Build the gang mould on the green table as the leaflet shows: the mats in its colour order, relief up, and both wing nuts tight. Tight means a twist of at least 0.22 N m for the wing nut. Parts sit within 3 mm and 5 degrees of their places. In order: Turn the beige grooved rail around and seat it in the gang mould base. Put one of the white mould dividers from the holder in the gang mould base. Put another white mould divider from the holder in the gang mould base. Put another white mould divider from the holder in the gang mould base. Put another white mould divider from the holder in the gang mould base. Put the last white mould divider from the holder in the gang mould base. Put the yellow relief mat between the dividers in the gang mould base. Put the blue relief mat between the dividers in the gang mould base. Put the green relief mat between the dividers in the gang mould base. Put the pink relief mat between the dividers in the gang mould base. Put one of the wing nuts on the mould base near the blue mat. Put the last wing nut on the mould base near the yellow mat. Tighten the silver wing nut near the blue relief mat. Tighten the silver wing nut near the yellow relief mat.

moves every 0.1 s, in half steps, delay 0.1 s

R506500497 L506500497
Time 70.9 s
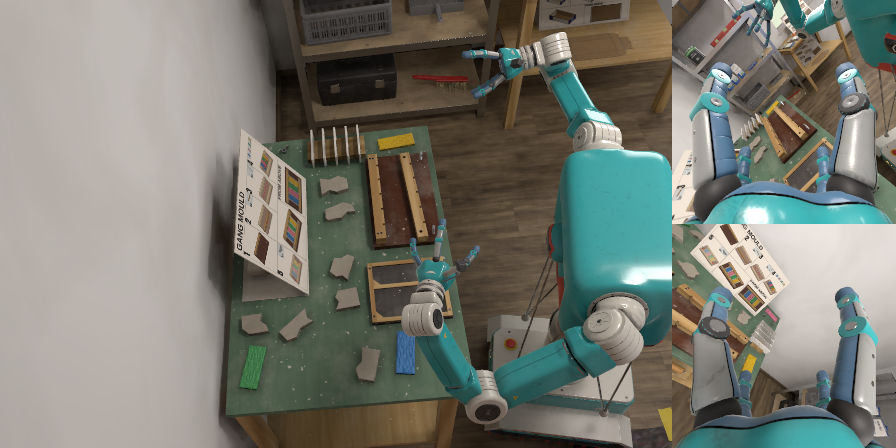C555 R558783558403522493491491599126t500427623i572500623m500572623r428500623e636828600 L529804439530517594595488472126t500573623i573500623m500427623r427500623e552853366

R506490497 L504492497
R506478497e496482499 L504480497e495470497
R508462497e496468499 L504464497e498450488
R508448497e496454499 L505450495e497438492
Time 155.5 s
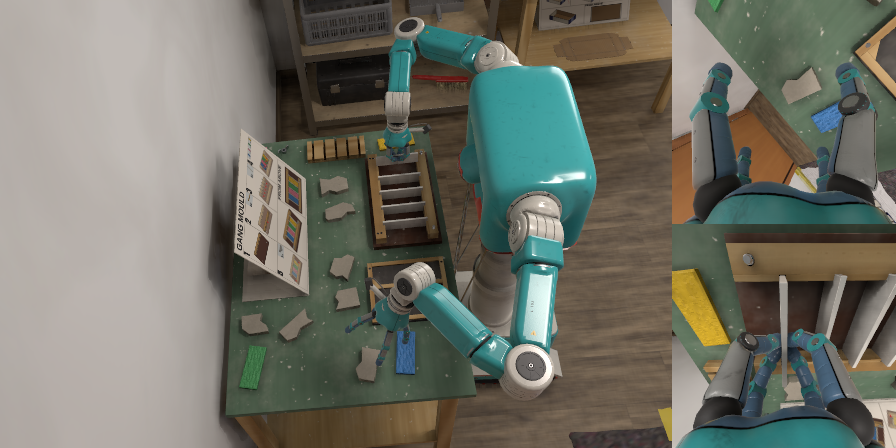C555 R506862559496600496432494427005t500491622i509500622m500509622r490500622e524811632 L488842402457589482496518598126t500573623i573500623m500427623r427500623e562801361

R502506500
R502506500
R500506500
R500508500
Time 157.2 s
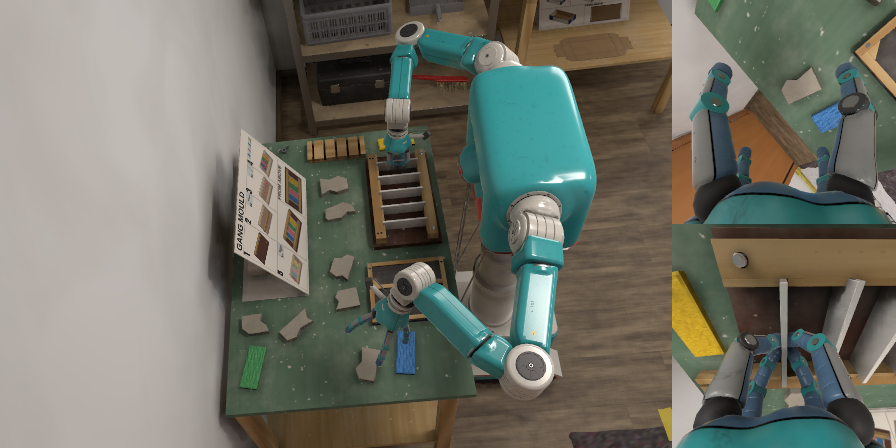C555 R506869559496600496432494427006t500490622i509500622m500510623r490500622e525814632 L488841402457589482496518598126t500573623i573500623m500427623r427500623e562801361

Rt500498500i502500500m500502500r497500500
Rt500497499i503500499m500503499r497500499
Rt500495500i506500500m500506500r495500500
Rt500493500i507500500m500508500r494500500
Rt500494501r495500501
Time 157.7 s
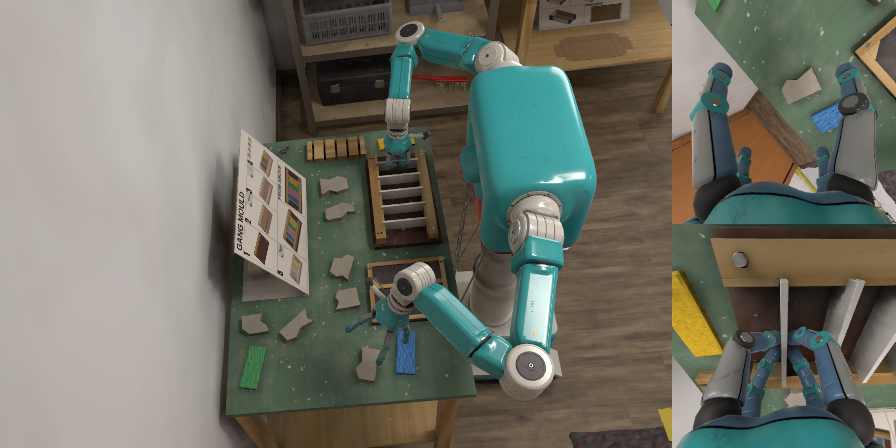C555 R506869559496600496432494427016t500485622i515500623m500515623r485500622e525814632 L488841402457589482496518598126t500573623i573500623m500427623r427500623e562801361

Rt500498500m500503500
hold
R502490500t500500501
R502470500
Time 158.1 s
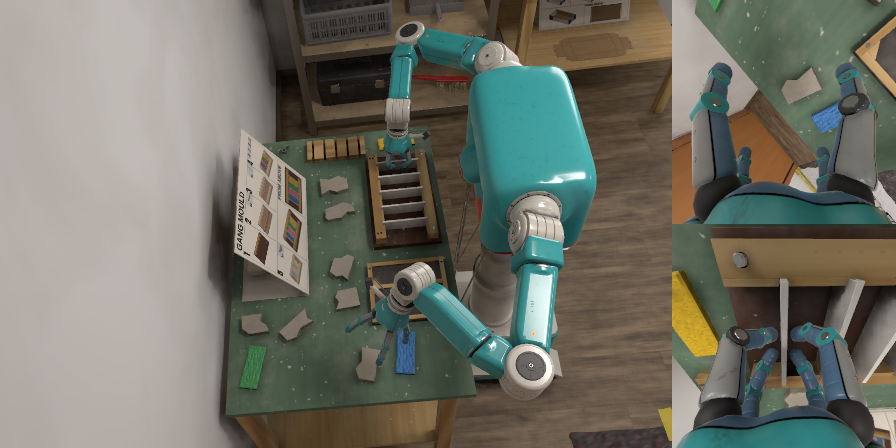C555 R507868559496600496432494427024t500482623i519500623m500519623r481500623e525814632 L488841402457589482496518598126t500573623i573500623m500427623r427500623e562801361

R500450504t500492500i508500500m500507500r492500500
R502440514500500502500t500484500i516500500m500516500r484500500
R502444534501498508500t500477500i523500501m500523501r477500500
R502460568504494514500t500479500i522500500m500523500r477500500
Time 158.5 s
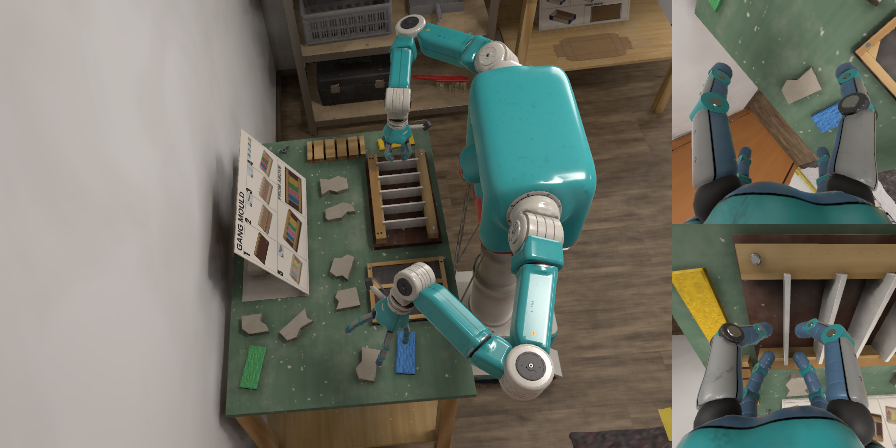C555 R506857563493600496433492426052t500466624i532500623m500532623r468500623e526806635 L488842402457589482496518598126t500573623i573500623m500427623r427500623e562801361

R503480594505492511500
R504496604506492497500
R501508595504492485500r497500500
R498516571502494486500
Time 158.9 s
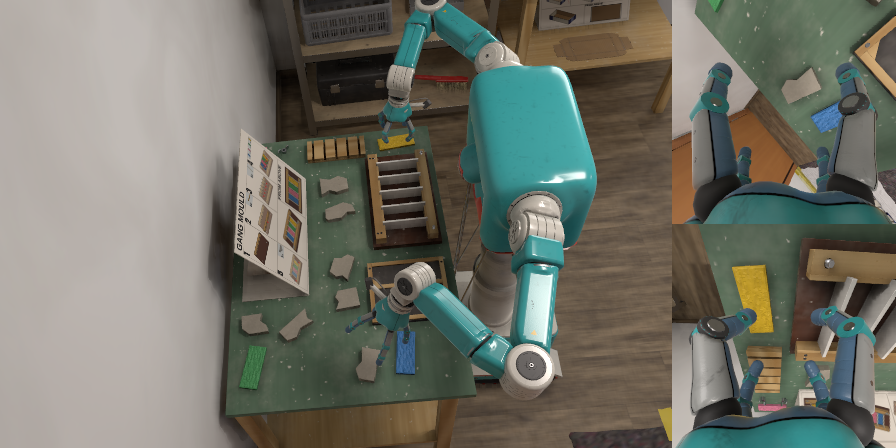C555 R507856584494600499437495422080t500453623i546500623m500547623r453500623e543797648 L488841402457589482496518598126t500573623i573500623m500427623r427500623e562801361

R499520544503496488500
R501524524
R501526510502498496500
R502528504
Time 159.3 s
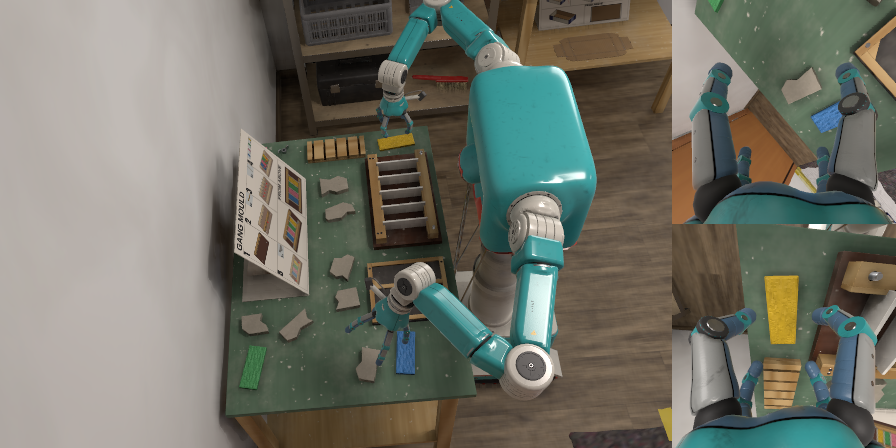C555 R506861590500600500439500421081t500453623i547500623m500547623r453500623e546797649 L488841402457589482496518598126t500573623i573500623m500427623r427500623e562801361

R500530500
R502530500
R502524500
R500514500
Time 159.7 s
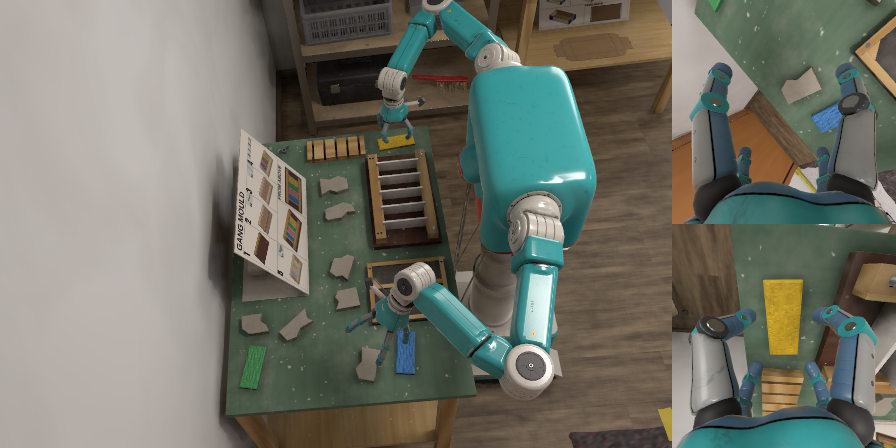C555 R506868590500600500439500421081t500453623i547500623m500547623r453500623e546801649 L488841402457589482496518598126t500573623i573500623m500427623r427500623e562801361

hold
R502502500
hold
hold
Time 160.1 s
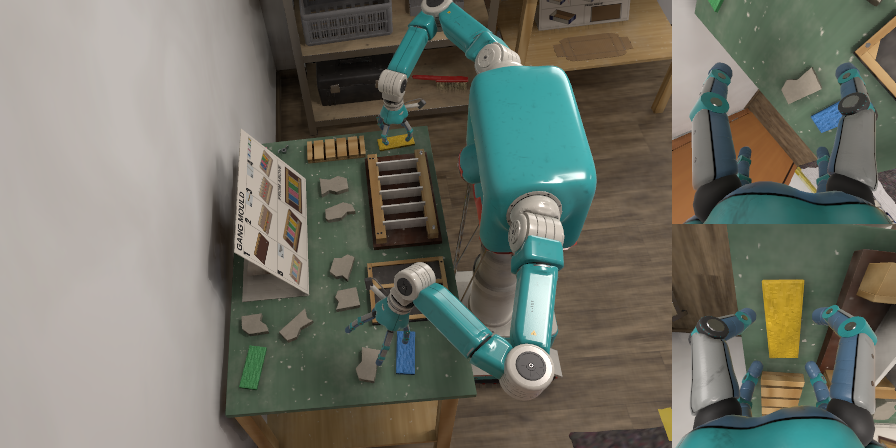C555 R506869590500600500439500421081t500453623i547500623m500547623r453500623e546801649 L488841402457589482496518598126t500573623i573500623m500427623r427500623e562801361

hold
R502512500498500502500
R502526502
R502532502
R502530500
